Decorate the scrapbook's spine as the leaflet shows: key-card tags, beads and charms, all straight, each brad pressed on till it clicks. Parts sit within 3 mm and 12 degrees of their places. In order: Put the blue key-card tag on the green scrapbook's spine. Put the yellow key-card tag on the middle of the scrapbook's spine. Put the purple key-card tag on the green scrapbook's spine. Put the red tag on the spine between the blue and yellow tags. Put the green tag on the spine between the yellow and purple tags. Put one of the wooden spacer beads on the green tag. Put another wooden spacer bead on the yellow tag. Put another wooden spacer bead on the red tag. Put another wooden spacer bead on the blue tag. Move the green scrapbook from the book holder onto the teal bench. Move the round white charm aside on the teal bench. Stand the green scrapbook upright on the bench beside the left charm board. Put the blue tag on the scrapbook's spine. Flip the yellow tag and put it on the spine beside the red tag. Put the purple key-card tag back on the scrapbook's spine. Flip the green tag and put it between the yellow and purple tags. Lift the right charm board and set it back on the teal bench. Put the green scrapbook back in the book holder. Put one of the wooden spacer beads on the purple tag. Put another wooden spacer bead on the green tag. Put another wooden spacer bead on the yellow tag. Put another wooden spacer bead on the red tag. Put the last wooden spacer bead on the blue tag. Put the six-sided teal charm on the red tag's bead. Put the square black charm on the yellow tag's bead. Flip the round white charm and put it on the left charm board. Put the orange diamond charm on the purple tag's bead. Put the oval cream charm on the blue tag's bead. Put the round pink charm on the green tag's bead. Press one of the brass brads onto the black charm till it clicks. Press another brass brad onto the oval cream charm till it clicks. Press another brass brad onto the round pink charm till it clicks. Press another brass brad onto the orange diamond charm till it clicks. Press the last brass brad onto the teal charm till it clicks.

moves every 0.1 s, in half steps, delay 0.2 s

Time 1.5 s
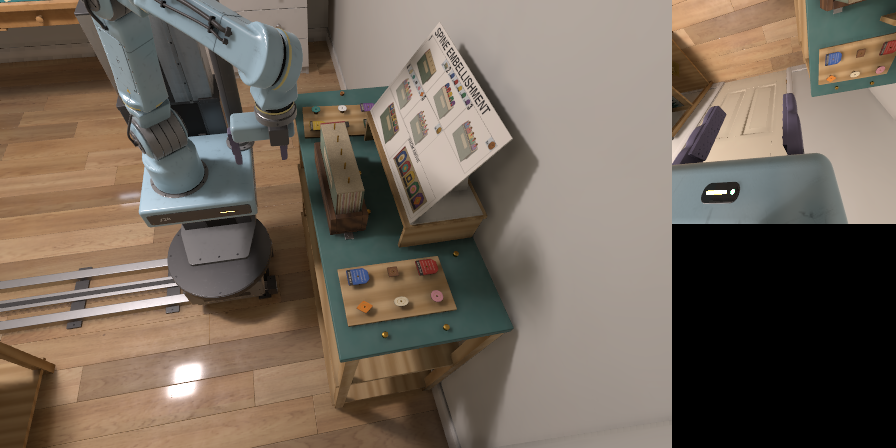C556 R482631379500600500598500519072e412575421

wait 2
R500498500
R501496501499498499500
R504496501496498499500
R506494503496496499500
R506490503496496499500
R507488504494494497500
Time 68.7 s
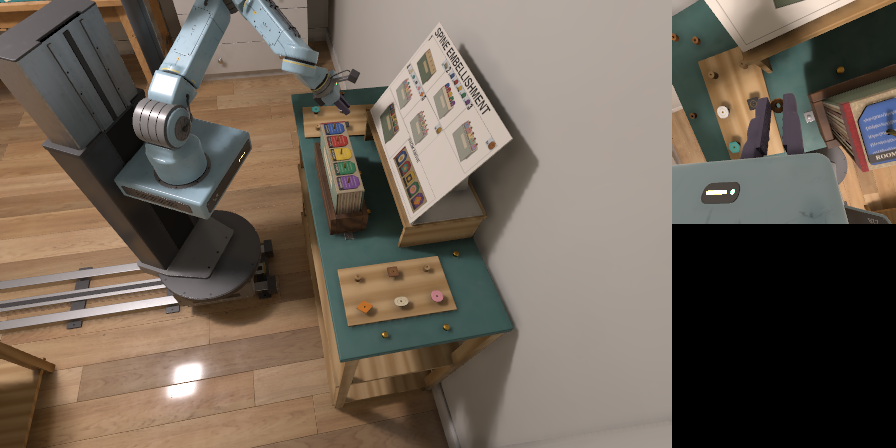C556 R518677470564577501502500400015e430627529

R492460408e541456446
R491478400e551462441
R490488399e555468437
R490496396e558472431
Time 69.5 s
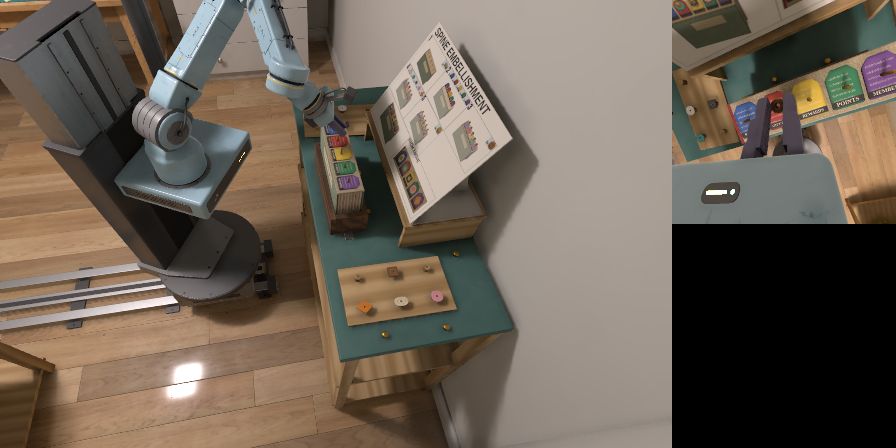C556 R514664429564576501502500400015e447609504

R493504434e534492445
R497510456e524498462
R498512479e516502479
R500508494e508504494
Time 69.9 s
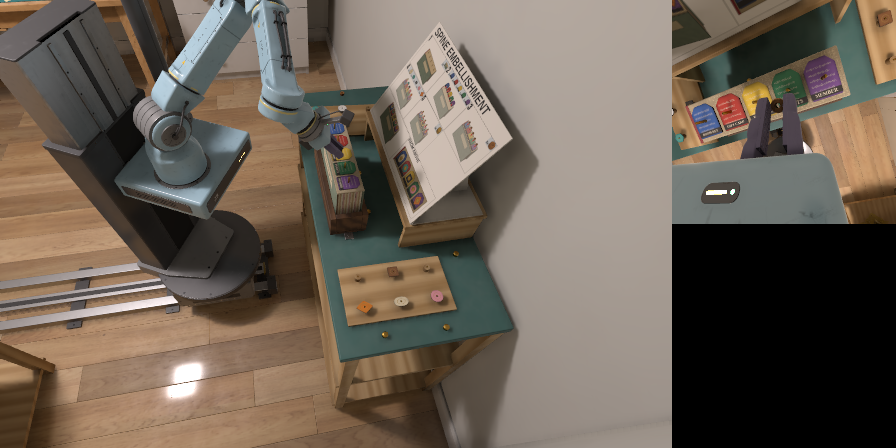C556 R512665413564576501502500400015e457606489

hold
hold
hold
R513500501
R524500503
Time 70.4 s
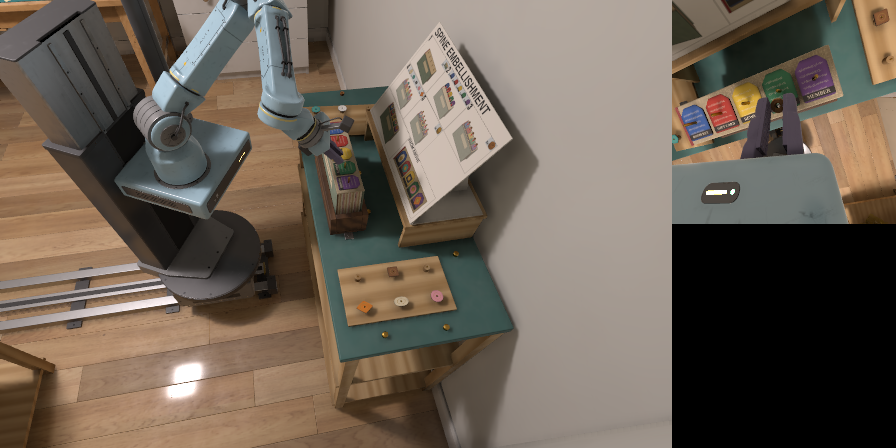C556 R512667411564576501502500400015e459607487

R521504503
R513510501
R506512500
R501512501
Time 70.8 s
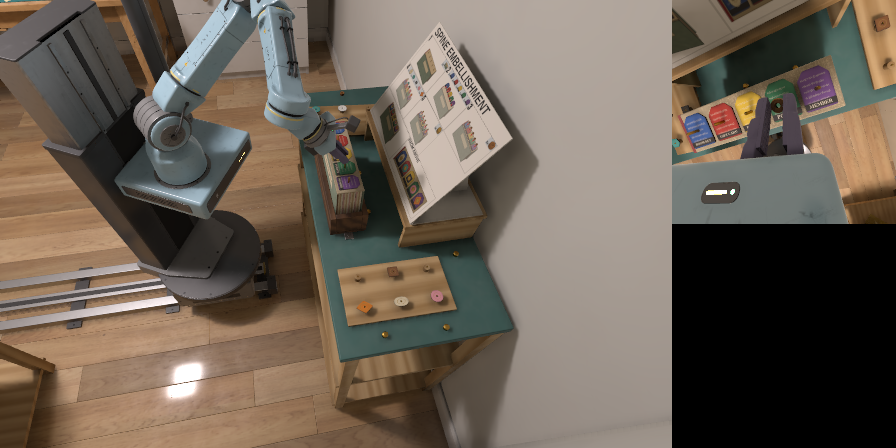C556 R516667412564577501502500400015e460608487

R499514501
R500518500
R500520500
R500518500
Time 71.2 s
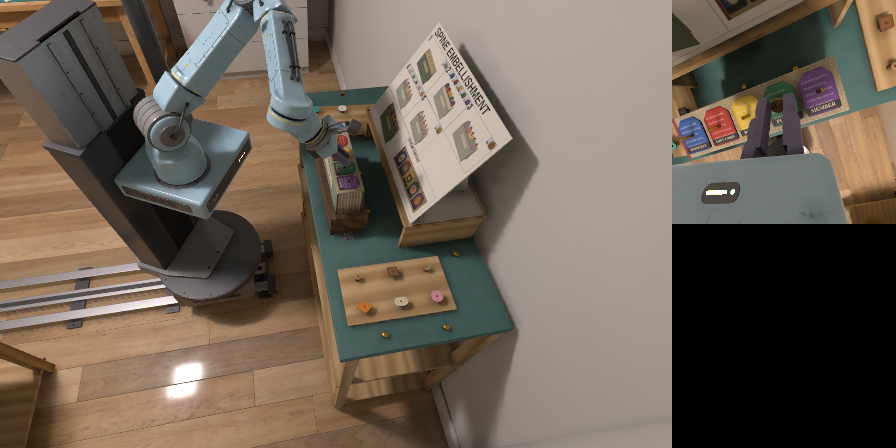C556 R517670412564576501502500400015e461609486

R500512500
R500506500501500501500
hold
hold
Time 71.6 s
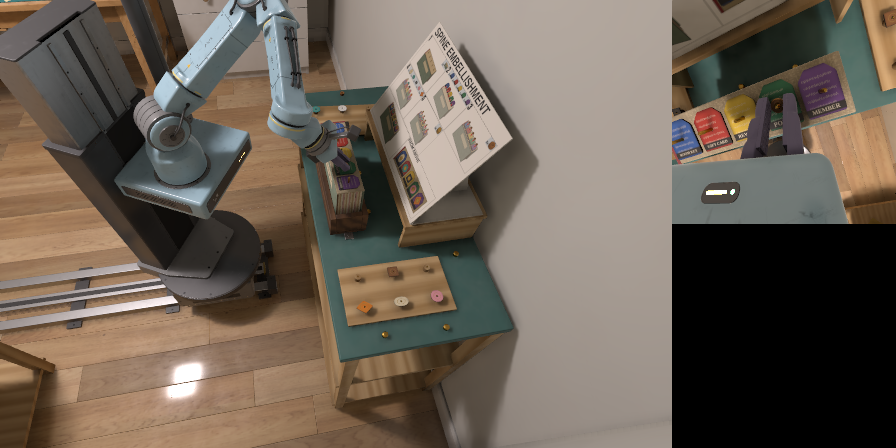C556 R517674412564576501502500400015e463610486

R500500500500500500510
R500500500500500500507
hold
hold
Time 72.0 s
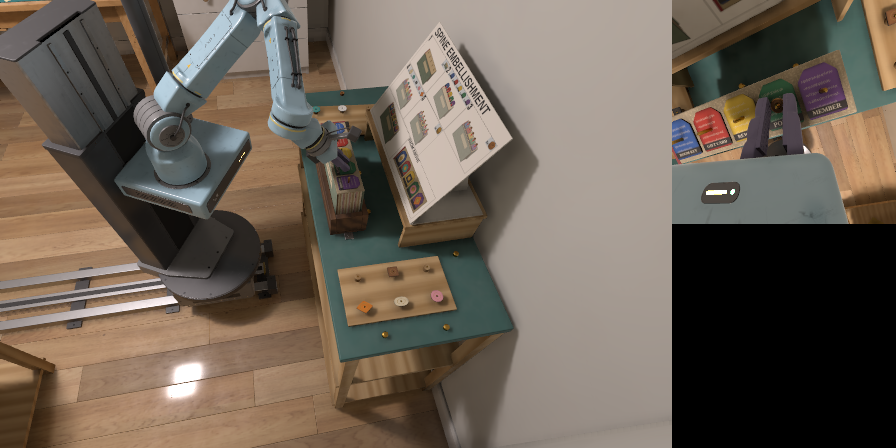C556 R517674412564577502502500400017e463610486

R500490497
R501474496e494494500
R503462511
R509462541
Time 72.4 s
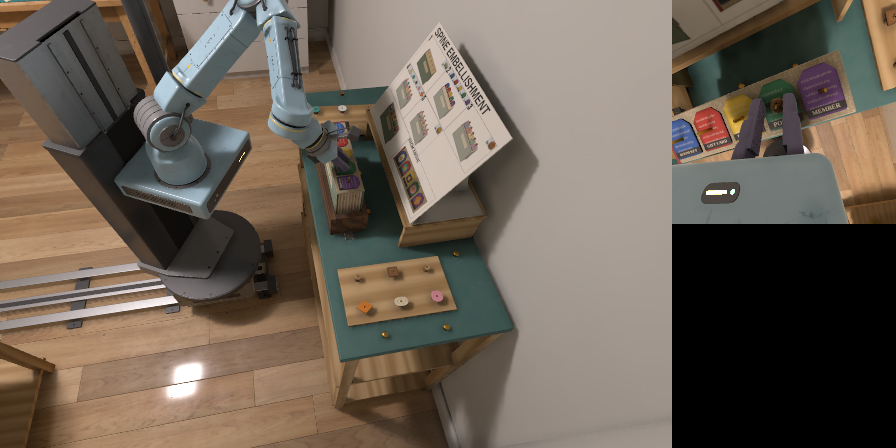C556 R517673411564577502502500400022e463610486

R516470571
R521484592e455512573
R520494600500500500504e457522577
R520498602
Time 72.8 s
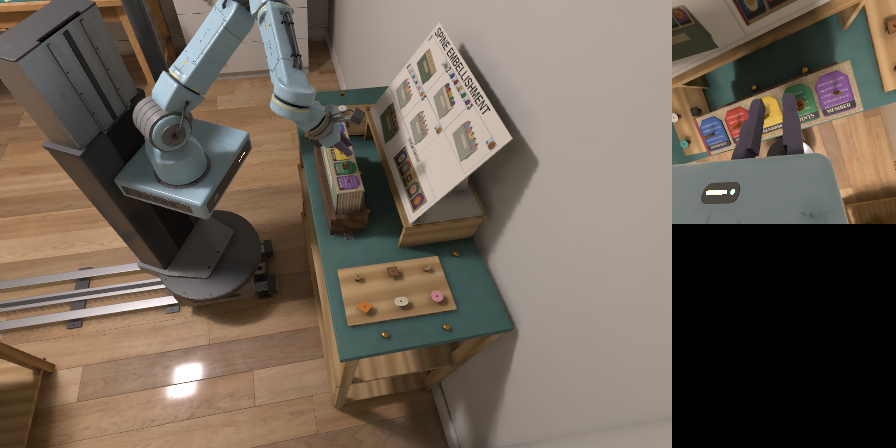C556 R519666420564577502502501400022e456608493

R523498602
R523500602
R523502605e455532562
R522504604e460536556
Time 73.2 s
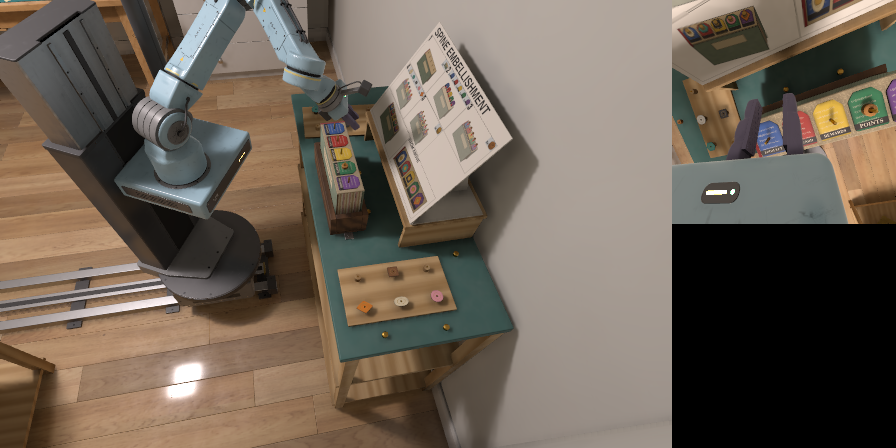C556 R523665442564577502502501400026e446612508

R524510601e464534548
R526514599e469534542
R529522599e475538539
R531528596e483542536
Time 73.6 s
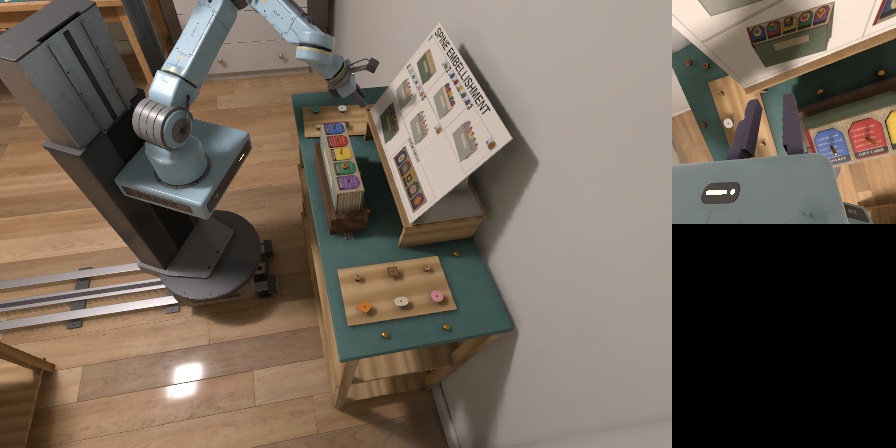C556 R528666464564577502502500400026e437619520

R534536590
R538546586
R540554580
R540562575e509560522
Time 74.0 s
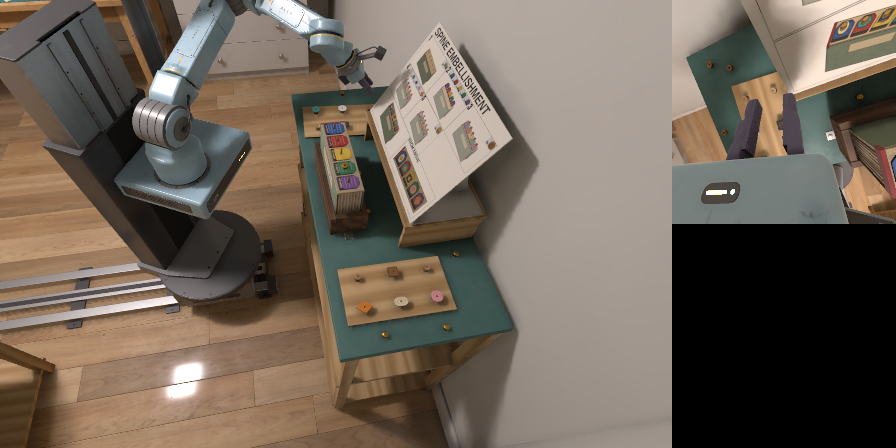C556 R535672486564577502502500400026e433628528

R541568568
R542572560
R544574559
R542574558
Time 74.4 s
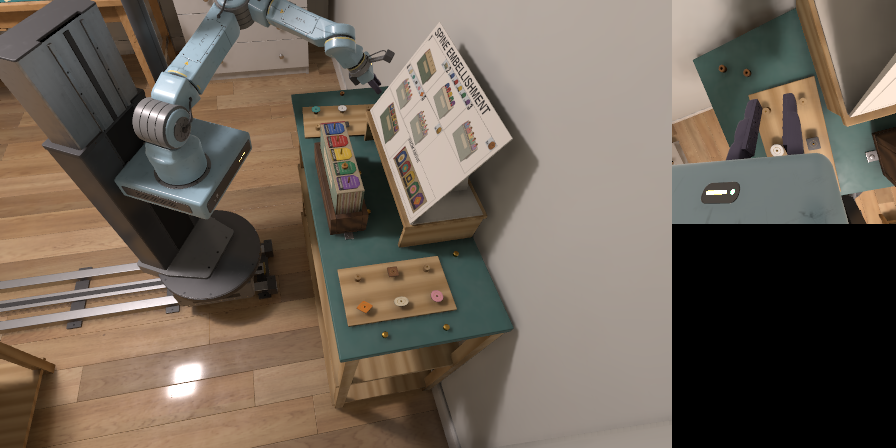C556 R544685502564577501502500400026e436641532

R536566549e520562505
R530556541
R523540532
R516526520
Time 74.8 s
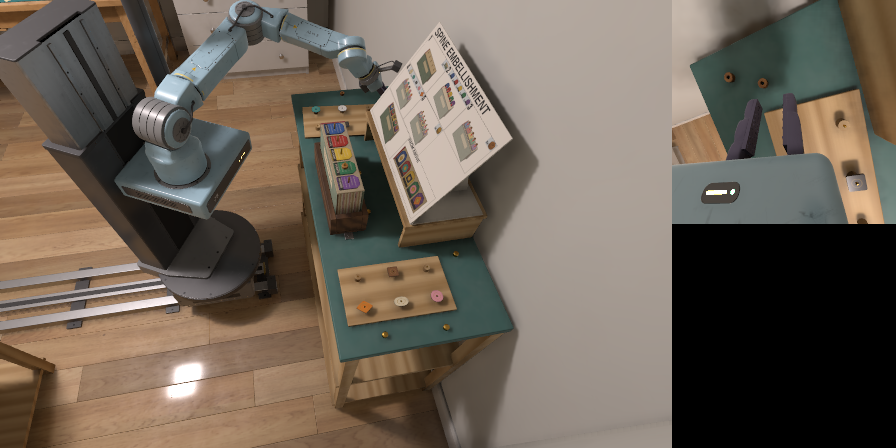C556 R553701515564577502502500400026e441654533

R510518512
hold
hold
hold
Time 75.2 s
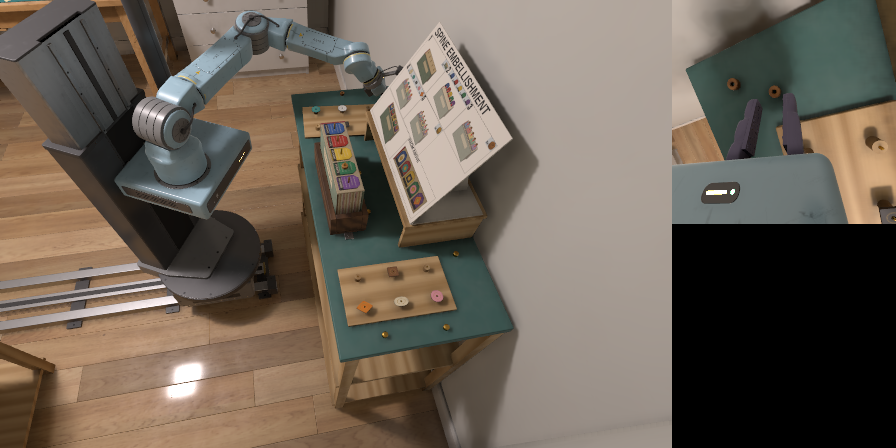C556 R557707520564577502502501400026e444660533

hold
R510512501
R520524502
R520530502
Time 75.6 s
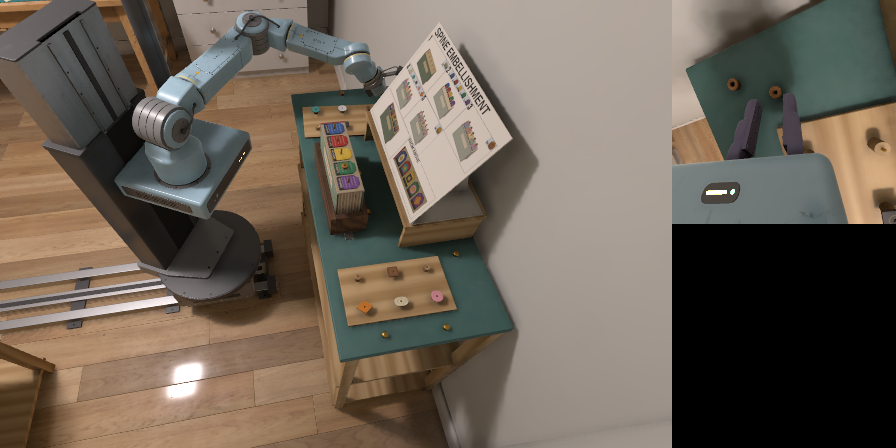C556 R557708520564577502502501400026e444660533

R514526502499500499500
R506516505
R502508507
hold
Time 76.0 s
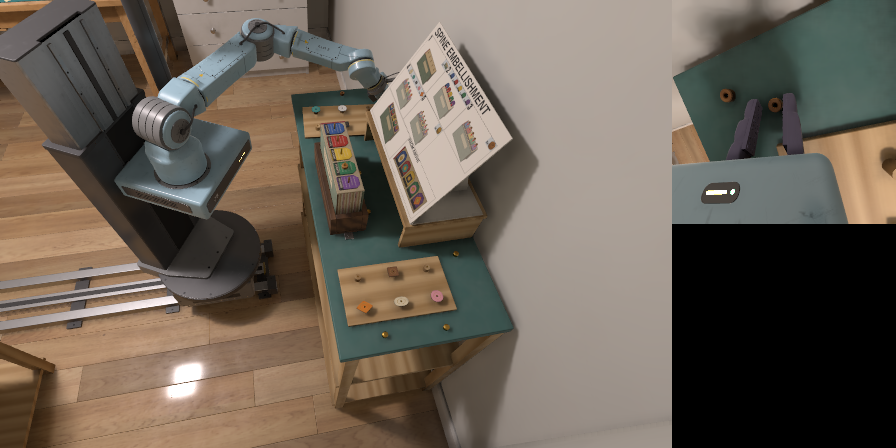C556 R561713521564576501502500400026e448664531

R500502503
R499500501500500500486
hold
hold
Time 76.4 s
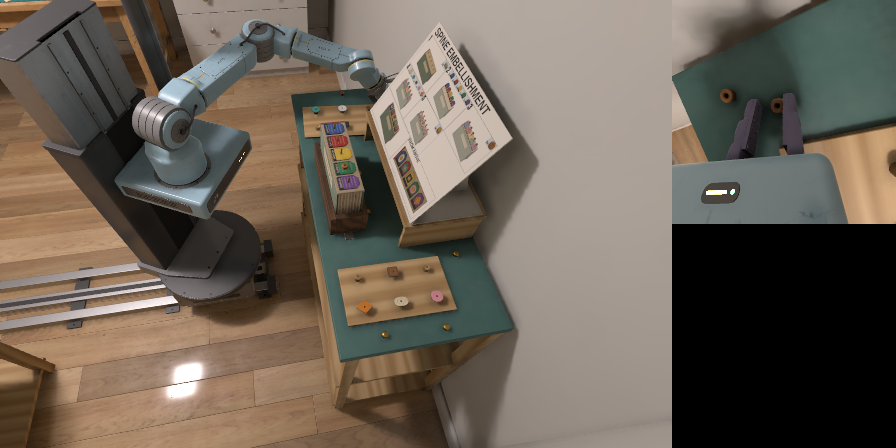C556 R561714521564576501502500400026e448665532

hold
R500500500500500500494
hold
R500498500
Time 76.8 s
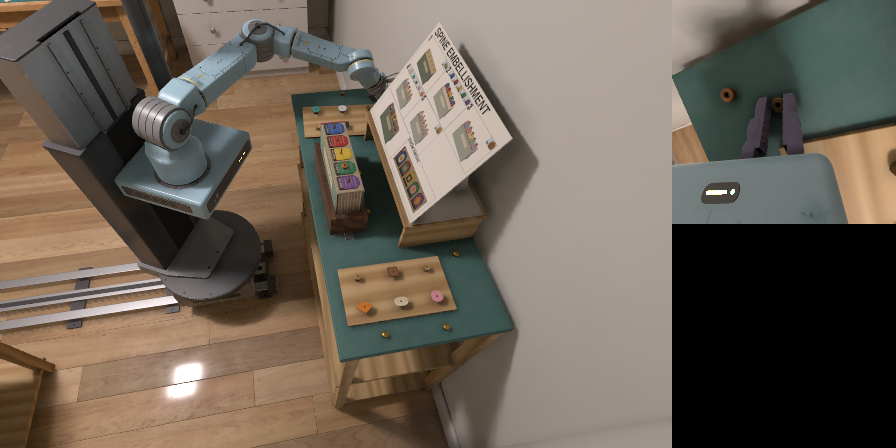C556 R561714522564576501502500400015e448665532

R498484496
R494468492
R482452481
R470440470e478456507
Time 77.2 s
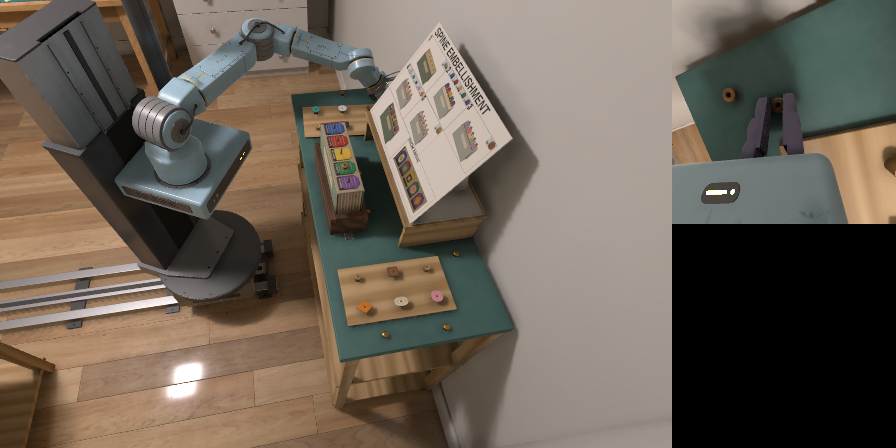C556 R561711521565576501502500400015e447664532

R461430459e469448507
R457426452e470440503
R455422448e467436500
R455422448e469434496
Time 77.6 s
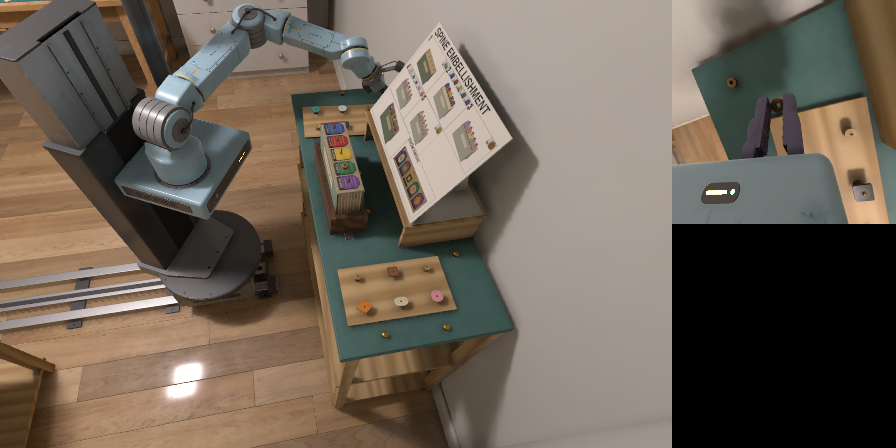C556 R554698514565576502502500400015e443654533

R455426448e471440493
R455432443e474444490
R455436434e477444487
R454440428e482446484
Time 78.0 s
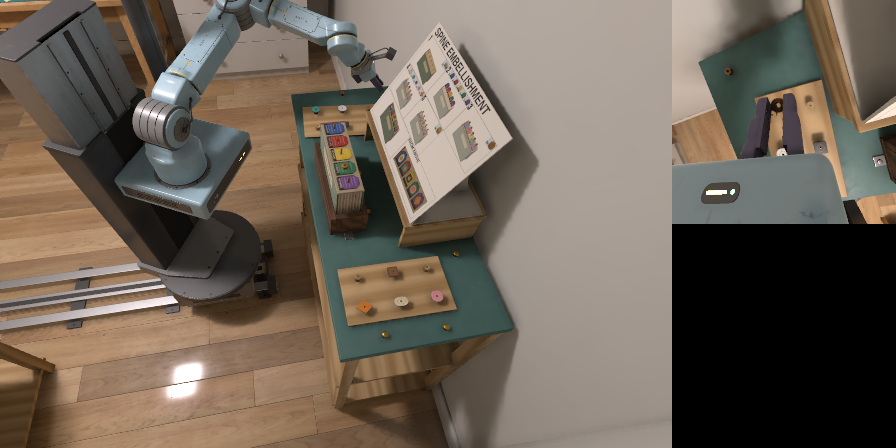C556 R544682503565576502502500400015e436640532

R456450424e485448481
R457460420e493454478
R459466411e500456473
R461474410e507458471
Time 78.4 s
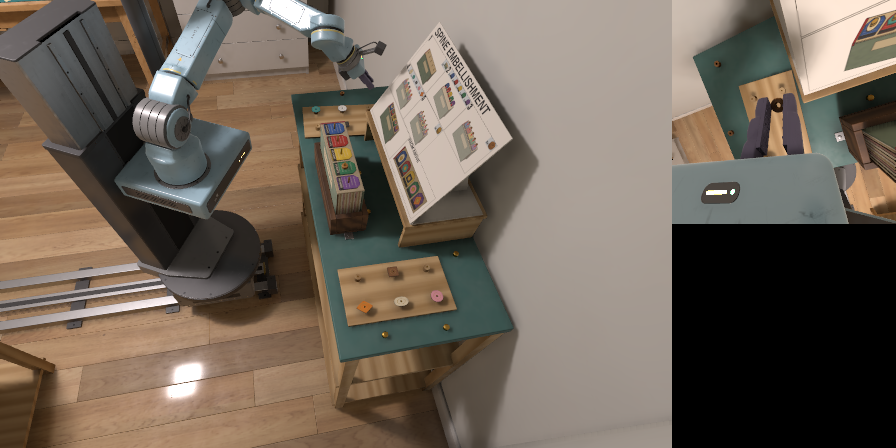C556 R534670487565576501502500400015e431628529

R463482407e516462468
R465488405e521466465
R466494404e528468461
R466498404e532470456
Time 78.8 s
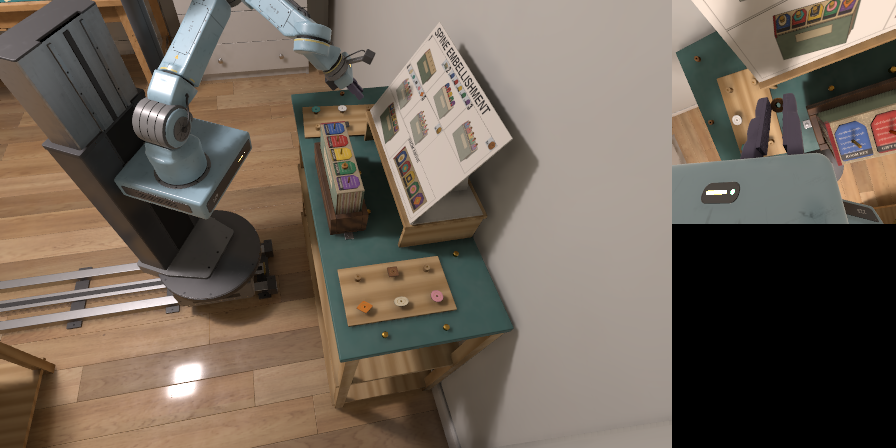C556 R525664467564576501502500400015e432619523

R467500402e536470452
R469502404e539472449
R469502407e540474444
R471504414e539478446
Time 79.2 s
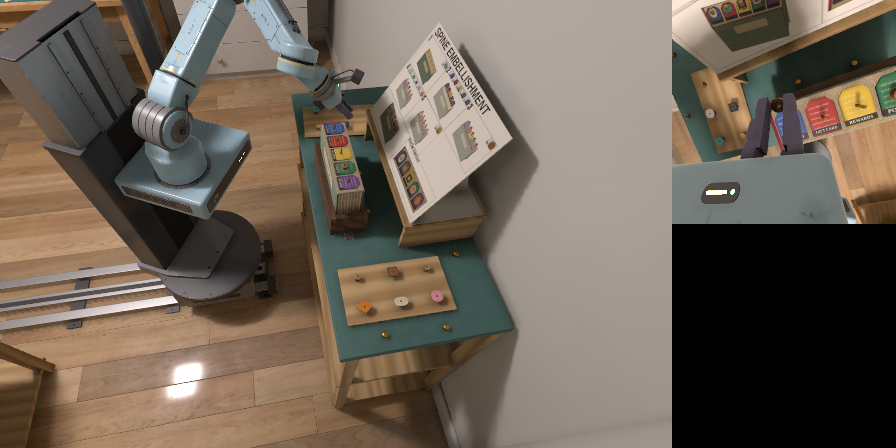C556 R518664445564576501502500400015e439612513

R474506428e535482450
R480508441e529486456
R487508458e521492468
R492508473e516498479
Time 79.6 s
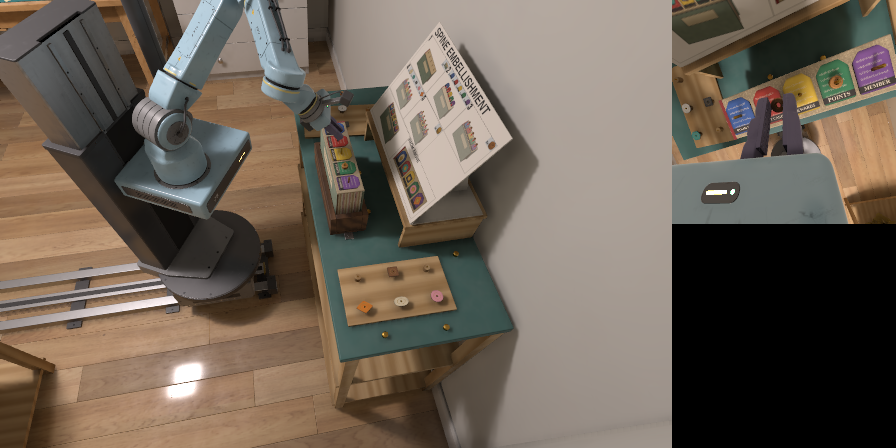C556 R512665428564577501502500400015e447607502

R495506490
hold
R500500500
hold
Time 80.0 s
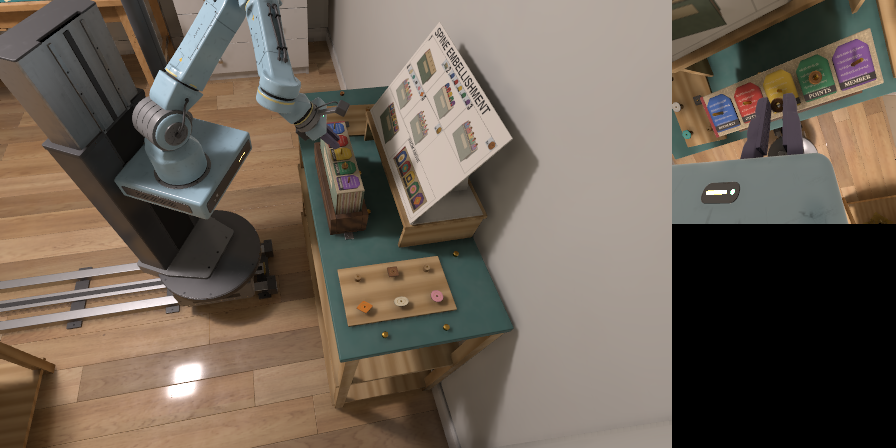C556 R510667423564577501502500400015e450606497

R503500500
R513500501
R521500500
R518504501
R513510501
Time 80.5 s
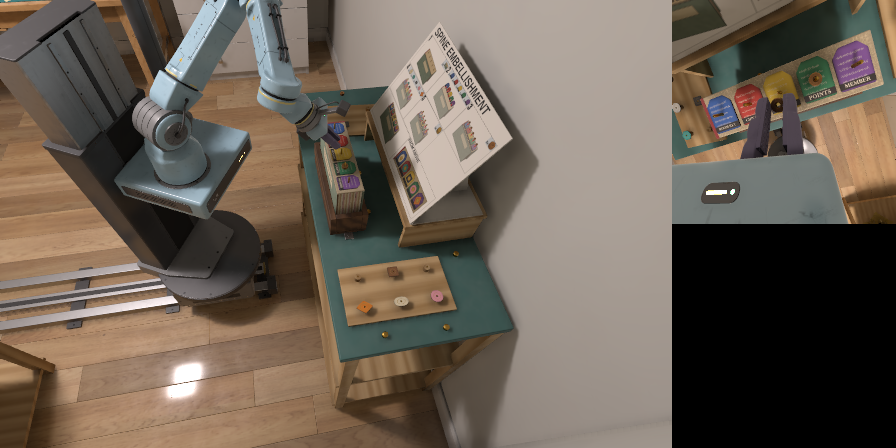C556 R511666423564577501502500400015e451606497

R506512500
R501512499
R500514500
R501518501
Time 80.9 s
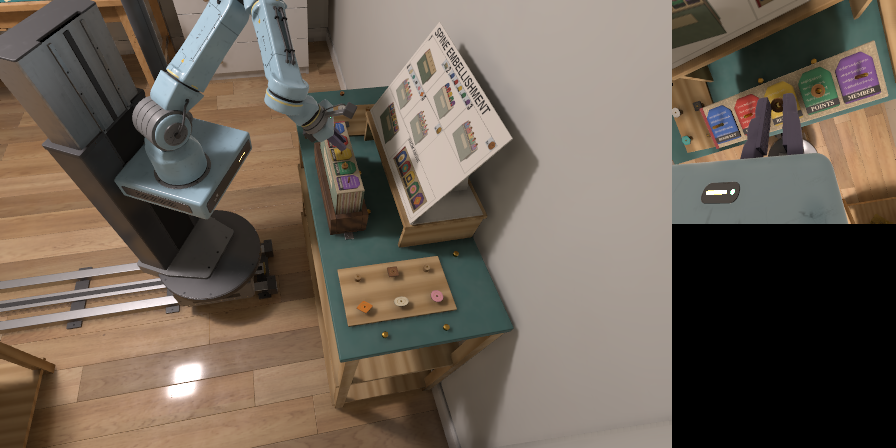C556 R514668423564577501502500400015e453608496

R500520500
R500520500
R500512500
hold
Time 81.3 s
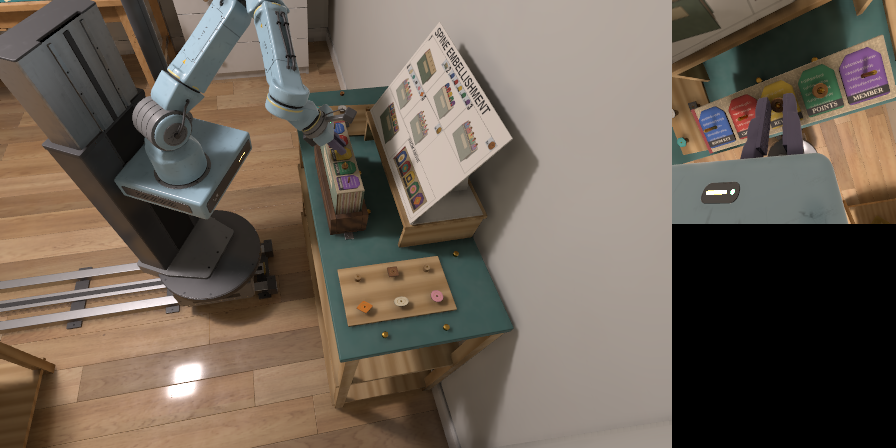C556 R514672423564577501502500400015e454609496

hold
R500500500500500500510
R500500500500500500507
hold
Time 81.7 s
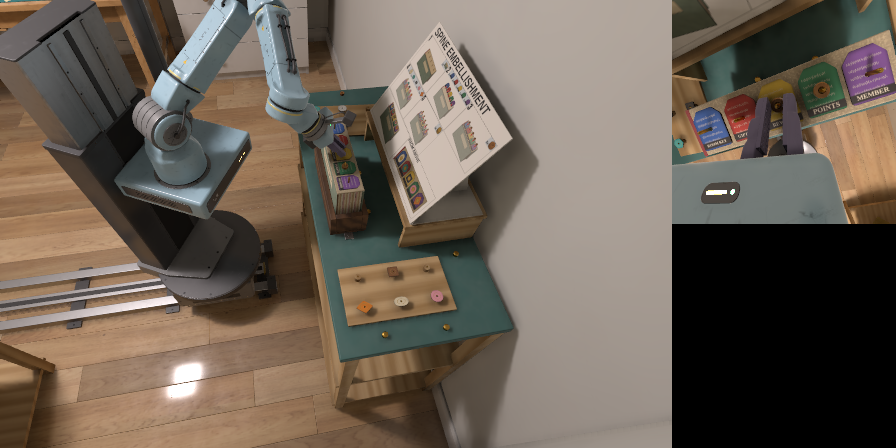C556 R514673423564577501502500400015e455610496

hold
R500490497
R500474494e493492499
R505464513e481492512
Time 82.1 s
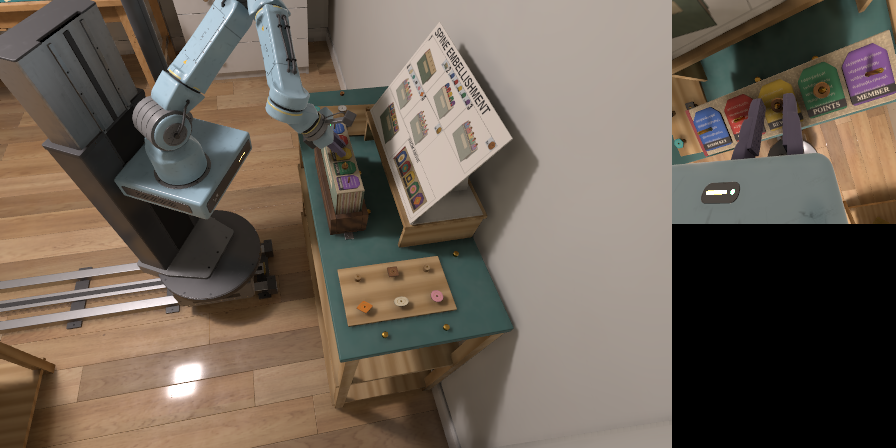C556 R514673423564577501502500400022e455610496

R513462545e465496533
R520470576e454504553
R525484594e452516562
R529494605500500500504e452526564
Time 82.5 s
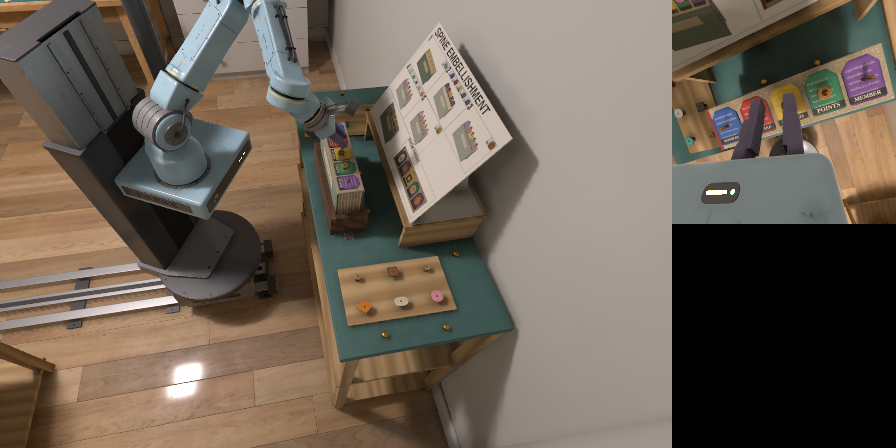C556 R516667427564577501502500400022e451608499

R527500604e455530562
R529500605e456530557
R527500606e458528551
R529500608e461530546
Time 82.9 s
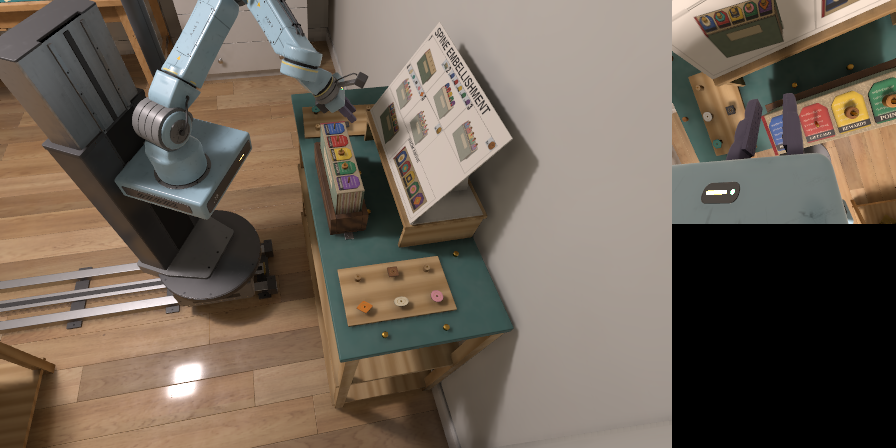C556 R521664448564577501502500400026e440613513

R529502605e466532540
R532508602e475534537
R533514600e482536532
R534522599e490540529
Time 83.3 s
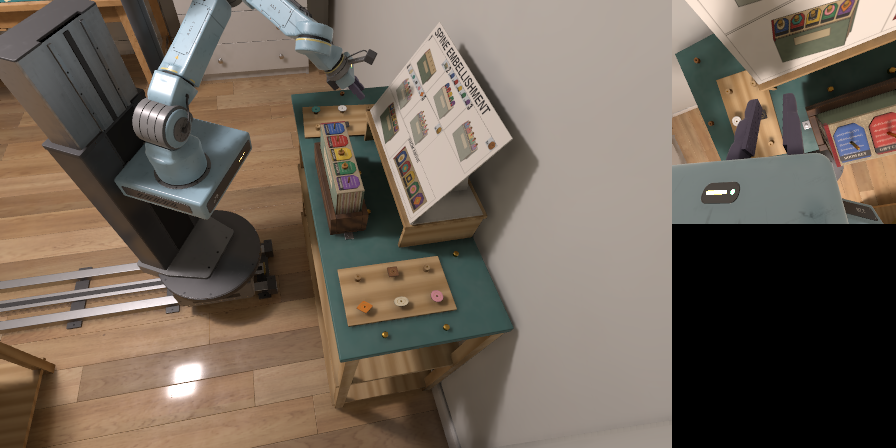C556 R528665472564577501502500400026e432620523

R537528596e497544527
R540536593e504546522
R542546590e511552521
R544554586e519556518
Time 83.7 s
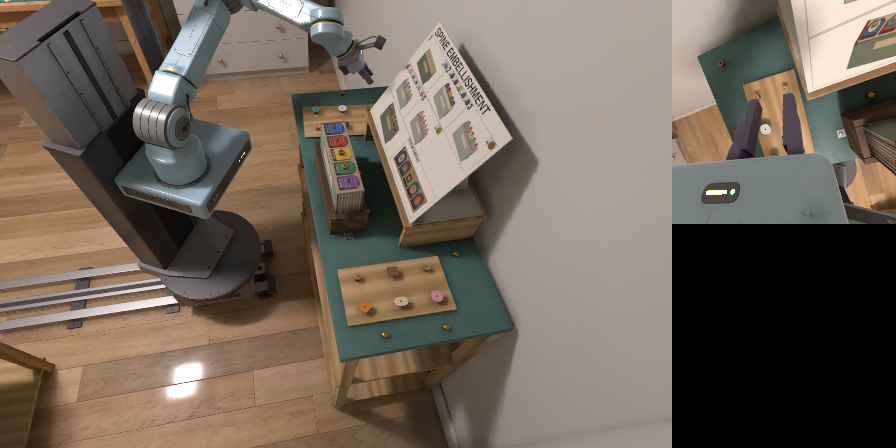C556 R535669493564577501502500400026e430628530

R543558575e523556513
R544566567e530560509
R548574563e533564506
R547574559e537562501
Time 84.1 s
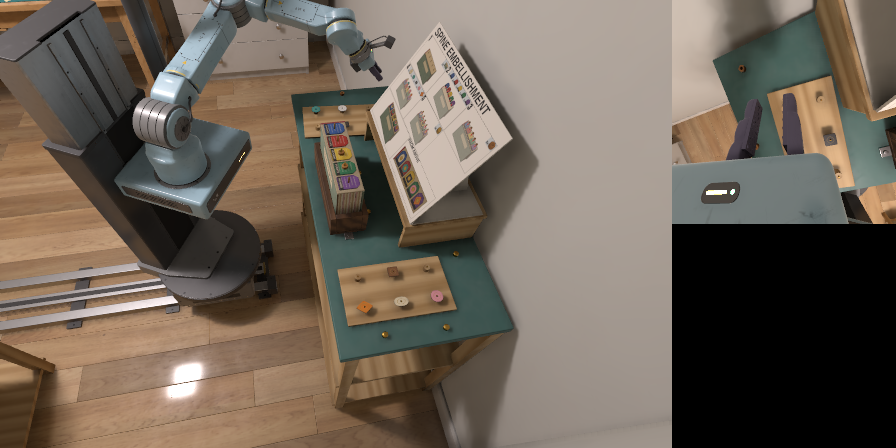C556 R545680512564577501502500400026e433640533

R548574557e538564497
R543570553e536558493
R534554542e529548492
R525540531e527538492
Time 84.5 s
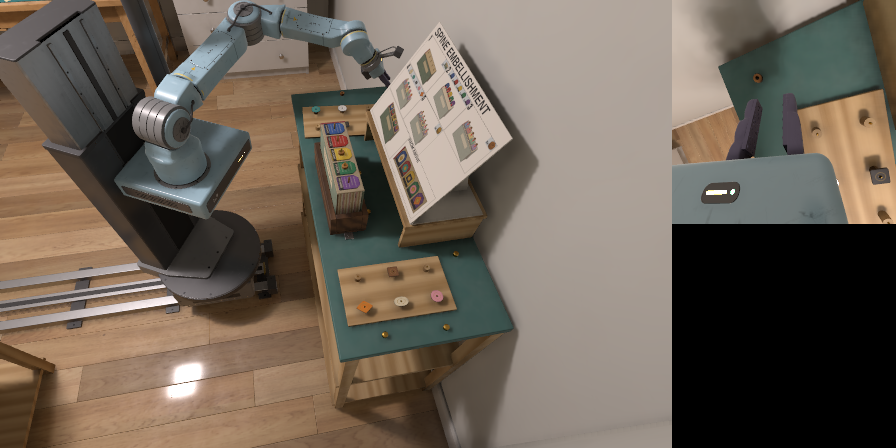C556 R555697526564577501502500400026e441655534

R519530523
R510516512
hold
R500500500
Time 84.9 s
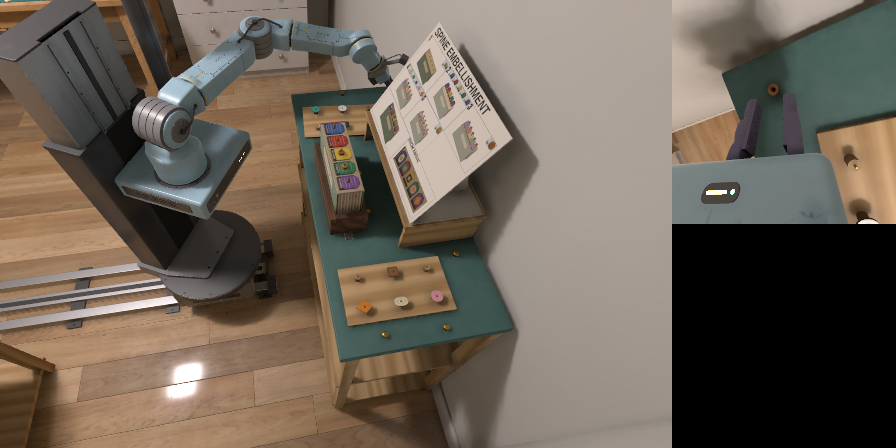C556 R561706534564577501502500400026e447663532

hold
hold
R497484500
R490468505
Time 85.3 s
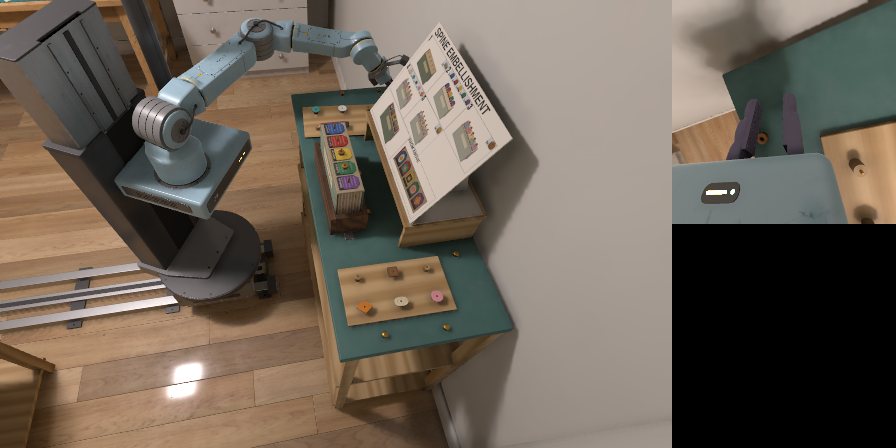C556 R561707534564577501502500400026e447664532

R463472517
R439490528
R436506531
R449516524
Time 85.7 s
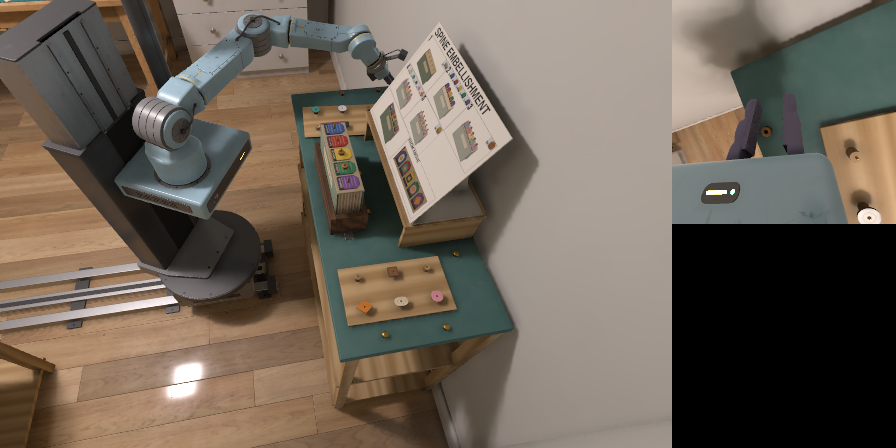C556 R558702536564576501502500400026e443660534

R467524516e468518517
R483524509
R496516502
hold
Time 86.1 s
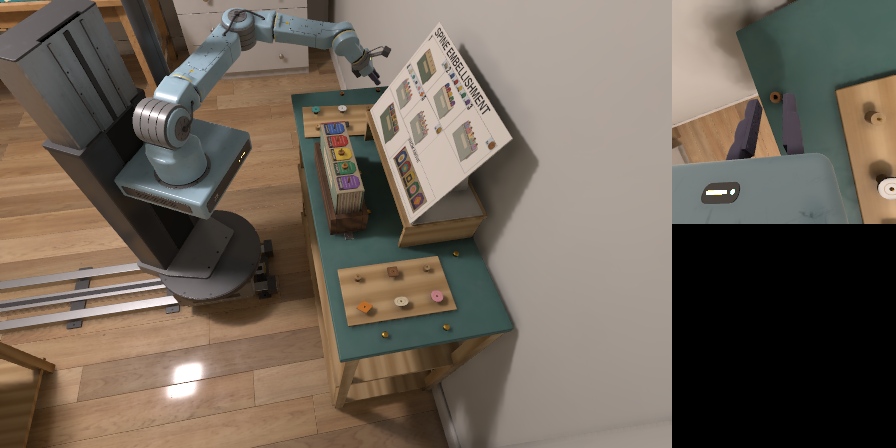C556 R547705541565576502502500400026e432661539

hold
hold
R509514502
R517526505
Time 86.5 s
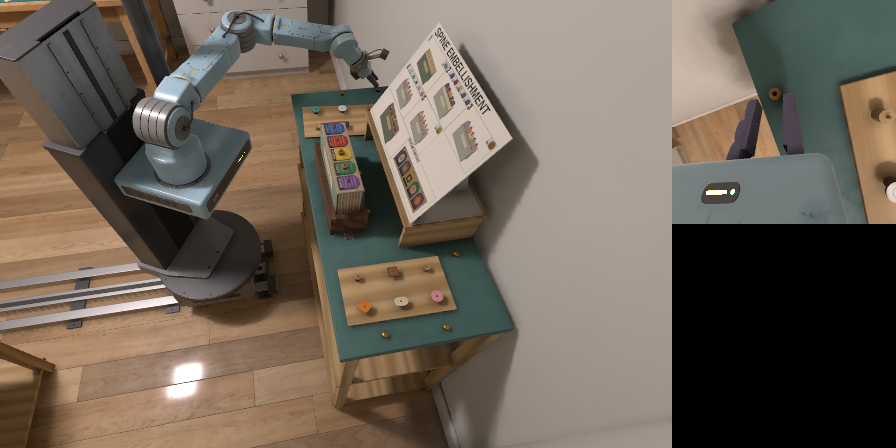C556 R546707542564577501502500400026e431663540

R517532502
R512526505
R506516505
R502508507
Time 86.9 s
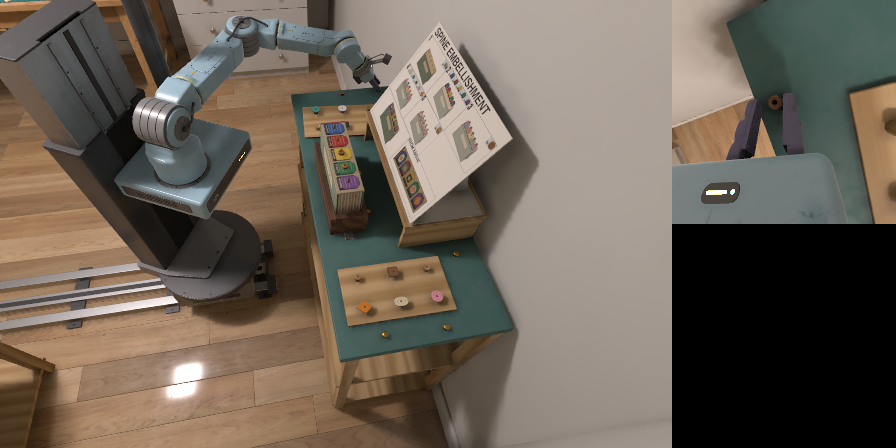C556 R549712542564577501502500400026e434666539

hold
hold
R500500500500500500486
hold
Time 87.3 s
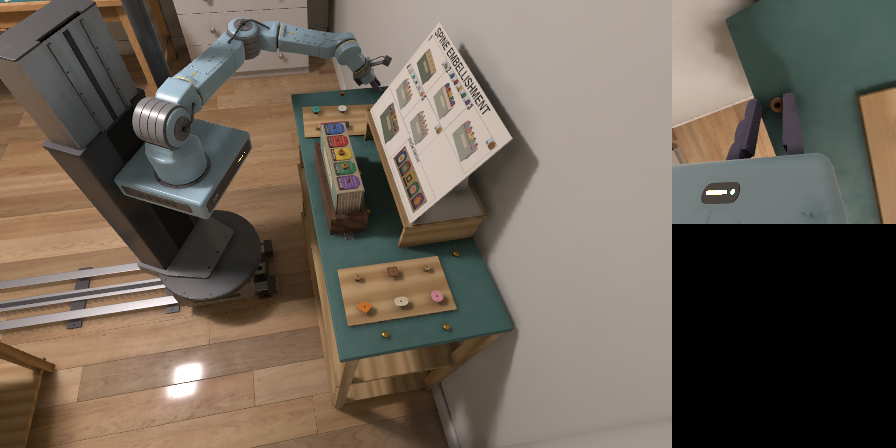C556 R549714543564577501502500400026e435668538

hold
hold
R500498500500500500496
R500498500500500500496
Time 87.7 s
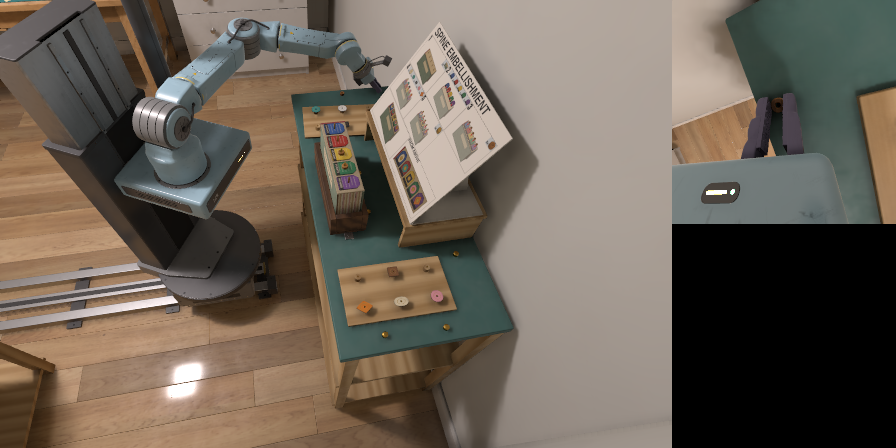C556 R549714543564577501502500400014e435668538

R500498500500500500505
R498484496
R495466490
R489448476
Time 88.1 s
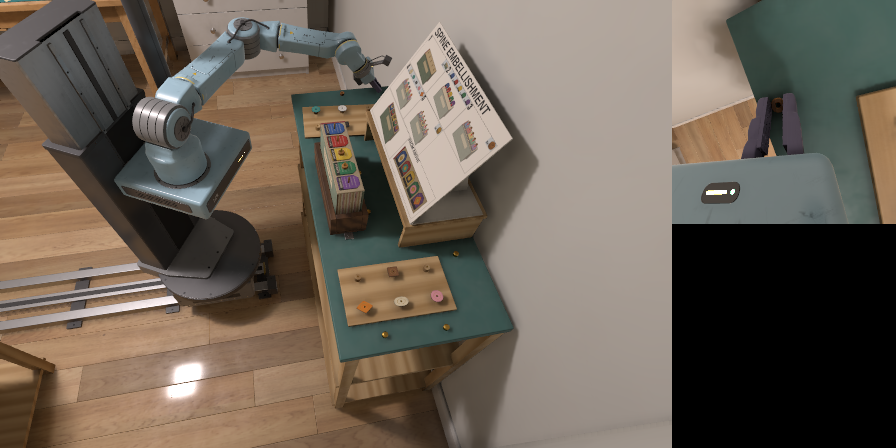C556 R549713543564577501502500400014e435667538

R486434462e486454501
R482422448e483444498
R479418443e483438495
R478416442e483436492
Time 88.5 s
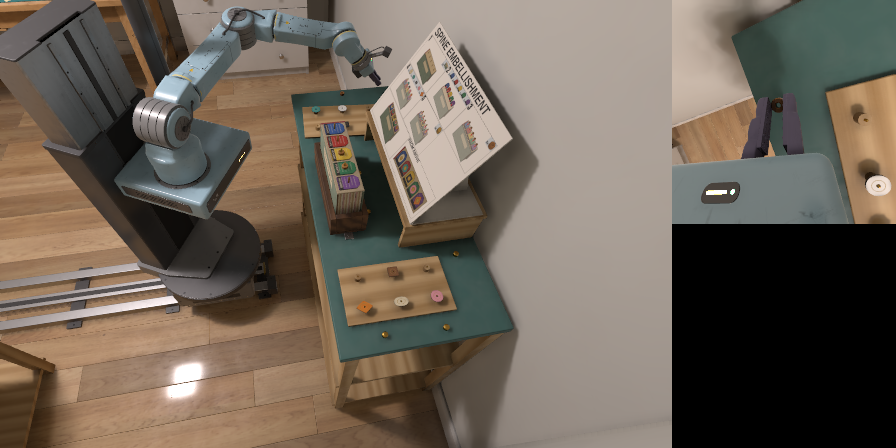C556 R547701537564576501502500400014e433660539

R477416439e484434488
R476424435e485438487
R471428428e484440485
R470438424e485444484
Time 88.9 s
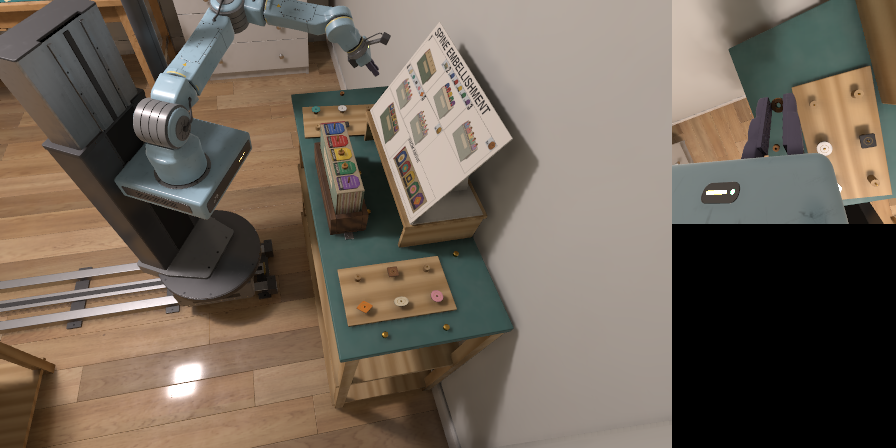C556 R542683524564576502502500400014e429646537

R469448418e489448482
R468458411e492450479
R466464410e495454479
R463474407e499458477
